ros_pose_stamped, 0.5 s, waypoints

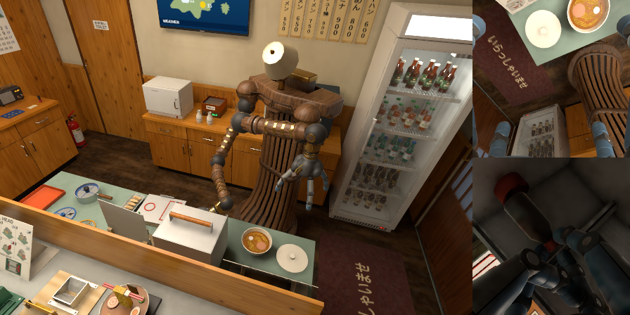R 854 70 121, 86 -31 -41, 37 -18 91, 0, tips 0 34 122, 18 -1 183, 0 25 179, -17 -1 183. L 485 521 542, -1 0 -100, 77 -64 0, 195, tips 0 110 179, 110 0 179, 0 -110 179, -110 0 179. Base. Camera 1279 912 1319, -56 -58 -60, -74 68 3
right_pose: {position: {x: 0.8543, y: 0.0696, z: 0.1208}, orientation: {x: 0.697, y: 0.469, z: 0.321, w: 0.438}}
right_gripper: {position: 0.0000}
right_thumb: {thumb_x: 0.0000, thumb_y: 0.0341, thumb_z: 0.1220}
right_index: {index_x: 0.0177, index_y: -0.0006, index_z: 0.1834}
right_middle: {middle_x: 0.0000, middle_y: 0.0247, middle_z: 0.1788}
right_ring: {ring_x: -0.0172, ring_y: -0.0005, ring_z: 0.1832}
left_pose: {position: {x: 0.4852, y: 0.5207, z: 0.5424}, orientation: {x: 0.906, y: 0.424, z: -0.003, w: 0.000}}
left_gripper: {position: 0.1954}
left_thumb: {thumb_x: 0.0000, thumb_y: 0.1097, thumb_z: 0.1789}
left_index: {index_x: 0.1097, index_y: 0.0000, index_z: 0.1788}
left_middle: {middle_x: 0.0000, middle_y: -0.1098, middle_z: 0.1788}
left_ring: {ring_x: -0.1098, ring_y: 0.0000, ring_z: 0.1788}
base: {forward: 0.0000, left: 0.0000, turn_left: 0.000}

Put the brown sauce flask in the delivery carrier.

right_pose: {position: {x: 0.8715, y: 0.0683, z: 0.1208}, orientation: {x: 0.697, y: 0.469, z: 0.320, w: 0.438}}
right_thumb: {thumb_x: 0.0000, thumb_y: 0.0341, thumb_z: 0.1221}
right_index: {index_x: 0.0081, index_y: 0.0000, index_z: 0.1789}
right_middle: {middle_x: 0.0000, middle_y: 0.0253, middle_z: 0.1786}
right_ring: {ring_x: -0.0078, ring_y: 0.0000, ring_z: 0.1788}
left_pose: {position: {x: 0.4851, y: 0.5210, z: 0.5423}, orientation: {x: 0.906, y: 0.424, z: -0.004, w: 0.000}}
base: {forward: 0.0002, left: -0.0002, turn_left: 0.000}
